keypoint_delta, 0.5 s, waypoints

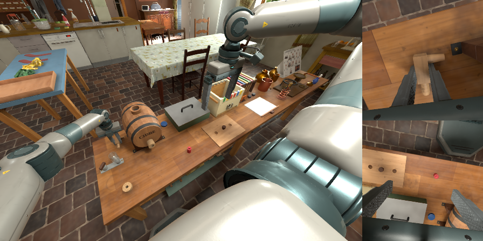R 152 320 417, 0 100 0, -83 0 -55, 128. L -439 717 468, 0 100 0, 90 0 44, 25. Base. Camera 729, 0 73 69, 100 0 0

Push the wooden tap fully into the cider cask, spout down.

R500500500500500500500500500 L500499499477501489522501511 B500500500
